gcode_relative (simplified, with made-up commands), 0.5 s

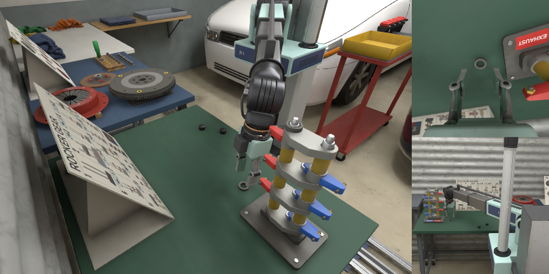R 685 481 814, 10 -3 -99, 28 96 0, 45. Camera 1031 759 1264, -49 -63 -60, -78 62 -2

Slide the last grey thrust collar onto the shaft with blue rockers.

G91 G1 X0.2 Y-0.9 Z-25.7
